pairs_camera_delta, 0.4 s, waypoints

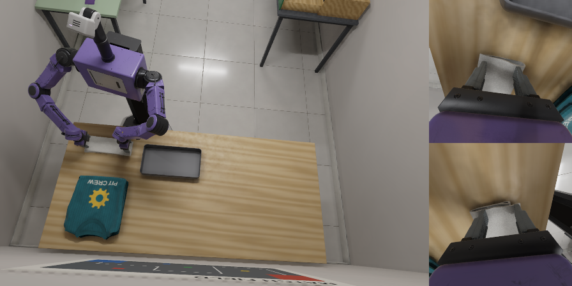R -830 -10 1694, -9 21 97, 5 -98 21, 58. L -564 25 1704, -9 37 92, -4 93 -38, 58. Base. Camera 2479, 10 -37 -92

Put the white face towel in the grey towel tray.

R: position x=-1 y=+20 z=-3 rotation rx=+0.1 ry=+0.0 rz=+0.0 | L: position x=+0 y=+10 z=+1 | base forward=+0 left=+0 turn_left=+0.0
